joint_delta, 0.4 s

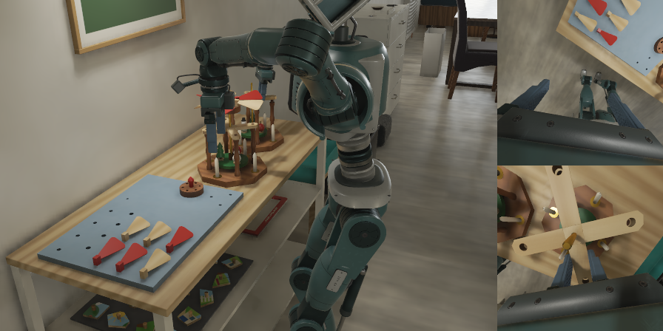R joints 87 95 -101 65 -78 73 -51, 308 -699 964, 11 4 -99, 32 -95 0, 29. L joints -17 127 33 127 -55 78 -131, 329 256 1158, 0 0 -100, 0 -100 0, 110. Torso joints 463. Base. Camera 115 1371 1613, 11 -90 -42, -99 -11 -3

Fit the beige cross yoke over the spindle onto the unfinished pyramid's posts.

R488495488495514480495471 B500500500
